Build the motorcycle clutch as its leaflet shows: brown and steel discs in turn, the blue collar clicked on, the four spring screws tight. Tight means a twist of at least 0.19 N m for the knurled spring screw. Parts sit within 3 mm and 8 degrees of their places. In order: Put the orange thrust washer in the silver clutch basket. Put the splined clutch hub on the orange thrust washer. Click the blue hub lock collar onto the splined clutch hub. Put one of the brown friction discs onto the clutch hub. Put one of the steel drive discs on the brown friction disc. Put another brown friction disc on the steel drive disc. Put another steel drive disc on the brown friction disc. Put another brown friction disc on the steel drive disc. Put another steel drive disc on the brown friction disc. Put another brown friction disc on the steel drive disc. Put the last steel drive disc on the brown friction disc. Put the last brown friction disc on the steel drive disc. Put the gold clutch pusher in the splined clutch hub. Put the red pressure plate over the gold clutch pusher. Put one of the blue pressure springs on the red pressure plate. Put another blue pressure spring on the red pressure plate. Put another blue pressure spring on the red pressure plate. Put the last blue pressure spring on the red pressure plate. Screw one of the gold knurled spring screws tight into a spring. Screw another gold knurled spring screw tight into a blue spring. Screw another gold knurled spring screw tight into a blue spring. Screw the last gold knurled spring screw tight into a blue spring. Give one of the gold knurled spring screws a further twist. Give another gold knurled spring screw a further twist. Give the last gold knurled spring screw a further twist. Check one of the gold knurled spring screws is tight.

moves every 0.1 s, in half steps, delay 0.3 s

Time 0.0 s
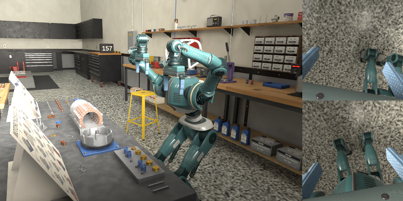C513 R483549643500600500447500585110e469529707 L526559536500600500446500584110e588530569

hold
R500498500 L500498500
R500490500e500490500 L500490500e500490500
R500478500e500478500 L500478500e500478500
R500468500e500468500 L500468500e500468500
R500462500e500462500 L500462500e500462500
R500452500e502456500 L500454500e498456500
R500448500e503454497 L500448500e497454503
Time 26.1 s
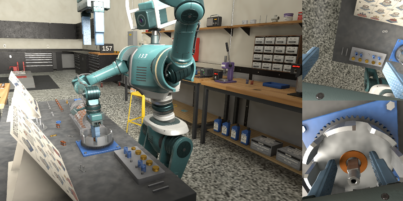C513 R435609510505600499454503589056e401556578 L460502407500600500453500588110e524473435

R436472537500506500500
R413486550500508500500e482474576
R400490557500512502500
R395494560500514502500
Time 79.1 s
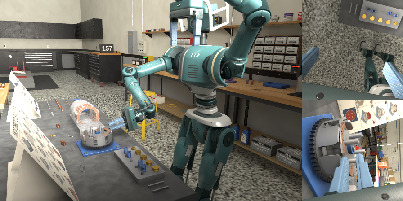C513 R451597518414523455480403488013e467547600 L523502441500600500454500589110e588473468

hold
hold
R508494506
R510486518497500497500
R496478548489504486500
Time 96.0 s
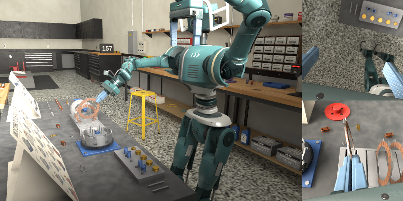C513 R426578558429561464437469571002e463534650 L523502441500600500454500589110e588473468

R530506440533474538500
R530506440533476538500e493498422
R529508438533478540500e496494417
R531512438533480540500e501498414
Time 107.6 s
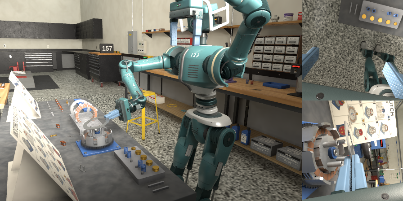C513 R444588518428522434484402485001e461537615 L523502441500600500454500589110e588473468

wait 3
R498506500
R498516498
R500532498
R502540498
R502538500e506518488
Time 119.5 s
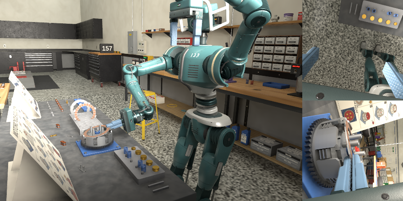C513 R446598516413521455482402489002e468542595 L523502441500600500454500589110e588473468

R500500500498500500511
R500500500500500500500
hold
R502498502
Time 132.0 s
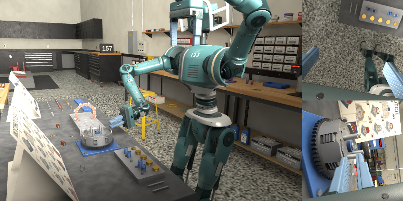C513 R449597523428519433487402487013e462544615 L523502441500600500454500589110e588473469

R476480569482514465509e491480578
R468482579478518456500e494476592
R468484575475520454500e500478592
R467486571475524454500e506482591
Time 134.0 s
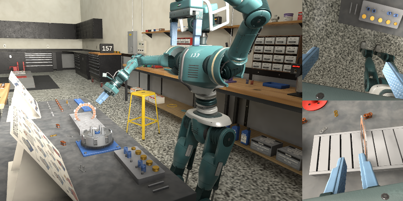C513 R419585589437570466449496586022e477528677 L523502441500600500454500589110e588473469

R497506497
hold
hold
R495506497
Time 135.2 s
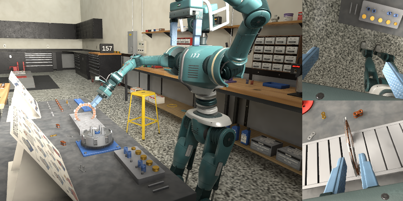C513 R411593588438572468453499588022e473530672 L523502441500600500454500589110e588473469

R500500500500500500478
hold
hold
hold
hold
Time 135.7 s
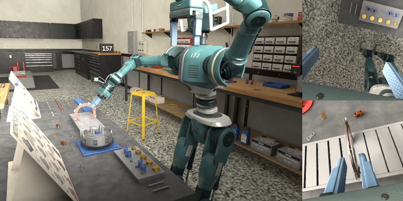C513 R411593588438571468453499588018e473531672 L523502441500600500454500589110e588473469

hold
hold
hold
R500486500
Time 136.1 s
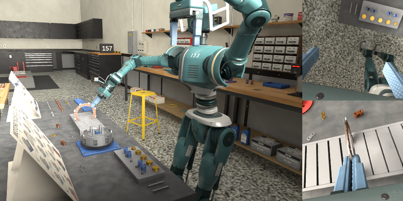C513 R411593588438571468453499588003e473531672 L523502441500600500454500589110e588473469

R500470500
R502452498
R505444493501496504500
R519448465509486514500
R534460433518476525500e476486466
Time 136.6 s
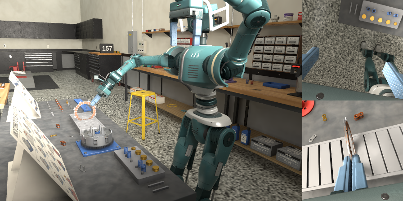C513 R411588588438572468453499588002e473529673 L523502441500600500454500589110e588473469

R542472413523470532500
R543480408526466535500
R544490412529466539500
R541494417529468539500e467500425
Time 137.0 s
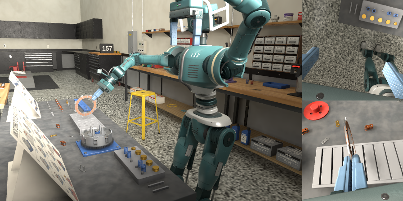C513 R417578576432565466442482579002e470526667 L523502441500600500454500589110e588473469

R541500419531470538500e468496419
R537500420531472540500
R537504420533474540500
R538510422533474540500
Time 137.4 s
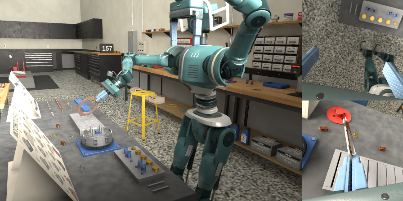C513 R427577556424552461436445553002e462526651 L523502441500600500454500589110e588473469

R540512421536476541500e491500393
R542514421536478541500
R543518417536482541500
R542524415535484539500
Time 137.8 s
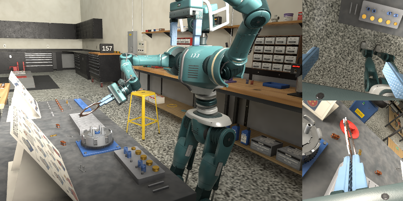C513 R434579541418540458447420527002e459528630 L523502441500600500454500589110e588473469

R543526417533486538500e527516383
R538526424528488533500e532514396
R528524451519492520500
R513522477508496508500
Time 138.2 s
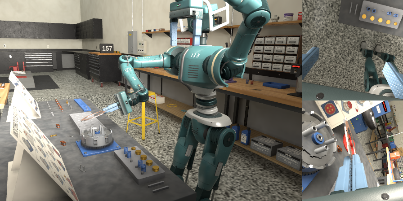C513 R444584521414524456475403496002e462530605 L523502441500600500454500589110e588473469

R503512495
R500506500500500500500
hold
hold
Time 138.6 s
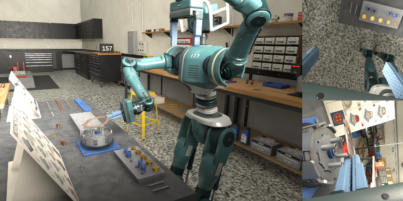C513 R446587516413521455482402490002e466533596 L523502441500600500454500589110e588473469

R500506500498500502500
R500516500497500505500
R500528500497500507500
R500536500497500507500
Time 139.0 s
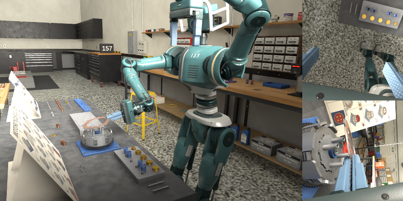C513 R446588516413521455482402490002e466534596 L523502441500600500454500589110e588473469

R500536500
R500530502
R500520500
R500514500
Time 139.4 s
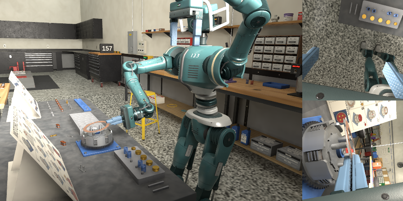C513 R446595516412516455486401492002e468540594 L523502441500600500454500589110e588473469

hold
hold
hold
hold
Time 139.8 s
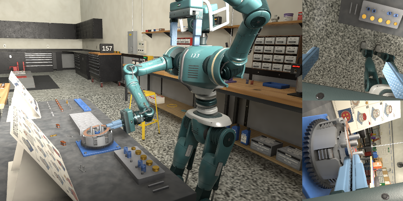C513 R446598516412517455486401491002e468542594 L523502441500600500454500589110e588473469

hold
R500498500
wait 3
R500500500500500500514
R500500500500500500511
hold
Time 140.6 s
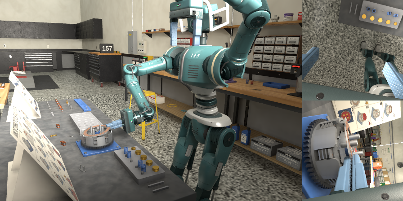C513 R446598516412517455486401491002e468542594 L523502441500600500454500589110e588473469

hold
R505498503
R516496509e501492496
R525496513
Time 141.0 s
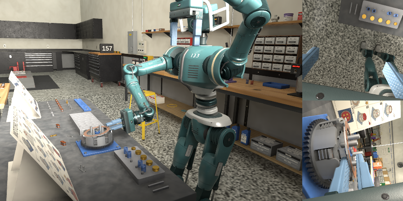C513 R446598516412517455486401491013e468542594 L523502441500600500454500589110e588473469

R527496512
R521498512
hold
hold
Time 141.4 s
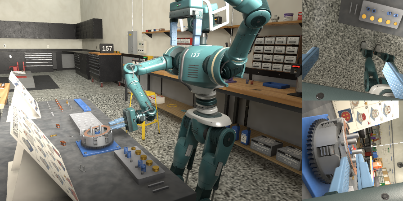C513 R451597518412517455486401491013e468541594 L523502441500600500454500589110e588473468

hold
hold
hold
R502502500
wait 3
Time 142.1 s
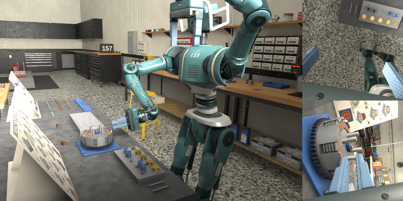C513 R452597519412517455486401491013e468542594 L523502441500600500454500589110e588473469

R511494504500500498500
R524490507501502494500
R549496508503506477500
R571504507505508460517e500500500
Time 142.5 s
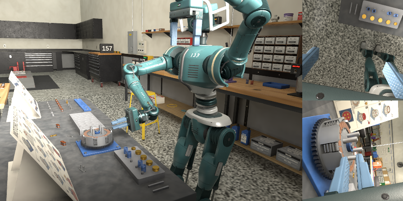C513 R453597519413517455485401491013e468541594 L523502441500600500454500589110e588473469

R579510507507510449500e500500500
R577510507507514447500
R574512508509516449500
R573512506509516449500
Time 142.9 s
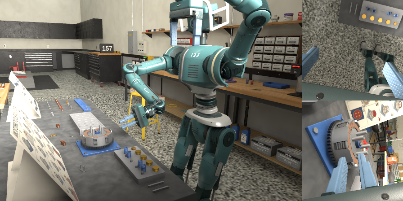C513 R466597521418540460460409490028e468541594 L523502441500600500454500589110e588473469

R575510506509518449500
R577510507511520448500
R580510509513522450500e520526479
R582510508512522454500
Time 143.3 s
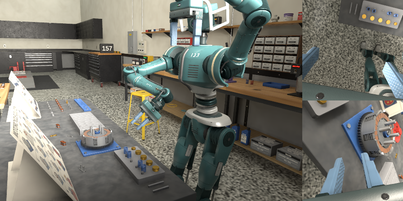C513 R482599522435571473428431492030e470546593 L523502441500600500454500589110e588473468

R573508506510518463500
R554506504508512474500e516510482
R529504502505506487500e506496488
hold
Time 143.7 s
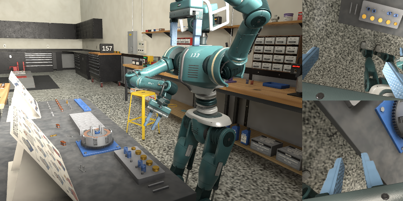C513 R499601524459591488409459500030e474552589 L523502441500600500454500589110e588473469

hold
hold
B501500500
B507501500
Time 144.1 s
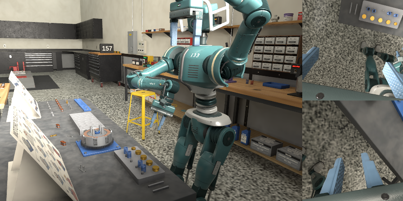C513 R503602524464593492407464502030e475552587 L523502441500600500454500589110e588473469

B519504500
B533507500
B545510500
B554511500
B559513499
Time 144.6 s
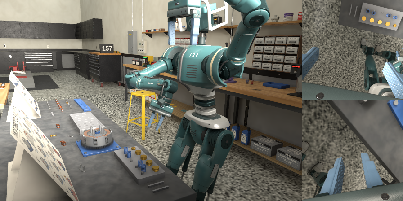C513 R497601520464593491407464502030e469552583 L518502437500600500454500589110e582473464

B561513499
B560513500
B556512500
B548510500
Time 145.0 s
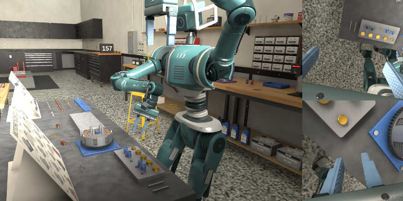C513 R477602504464593491407464502030e450552567 L498502421500600500454500589110e563473448

B538508500
B525505500
B511502500
hold
